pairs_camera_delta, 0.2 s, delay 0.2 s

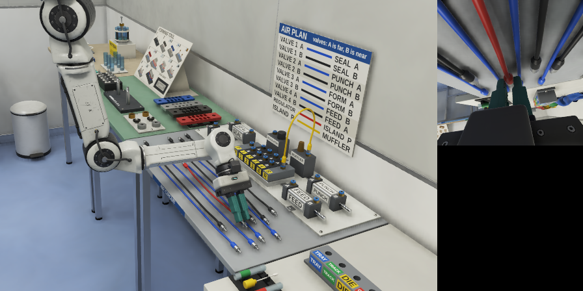R 66 201 1320, 28 94 -19, 89 -18 43, 12. Base. Camera 1615, 5 -91 -42

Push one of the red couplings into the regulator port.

position x=-3 y=-62 z=-11 rotation rx=+16.2 ry=+7.3 rz=-8.8 grip=-12 | base forward=+0 left=+0 turn_left=+0.0
